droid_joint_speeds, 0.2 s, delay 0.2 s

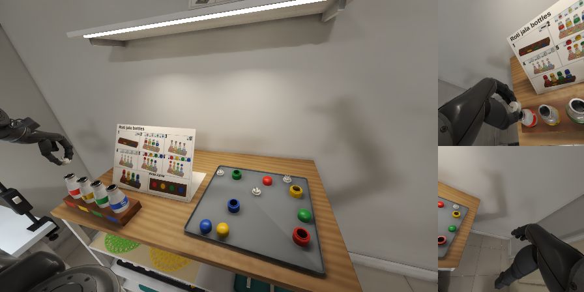R joints 123 35 -60 97 83 -115 58, 446 -157 408, 0 0 -100, 100 0 0, 96, tips 15 -12 123, 21 106 124, 4 106 125, -13 107 122, -28 104 102. L joints 75 118 -58 51 106 -73 -26, 118 844 220, 0 -1 -100, -79 -62 0, 21, tips 15 -28 124, 23 -63 125, 6 -65 126, -10 -43 56, -22 -42 51. Torso joints 217. Base. Camera 122 61 510, 65 58 -49, 63 -77 -7

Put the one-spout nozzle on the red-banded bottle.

[0.00, 0.01, 0.00, 0.00, 0.00, 0.00, 0.00, 0.00, 0.000, 0.000, 0.000, 0.000, 0.000, 0.000, 0.000, 0.000, 0.000, 0.000, 0.000, 0.000, 0.000, 0.000, 0.000, 0.15, 0.00, -0.20, 0.04, 0.01, 0.09, -0.02, 0.93, 0.000, 0.000, 0.000, 0.000, 0.000, 0.000, 0.000, 0.000, 0.000, 0.000, 0.000, 0.000, 0.000, 0.000, 0.000, 0.000, 0.000, 0.000, 0.00]
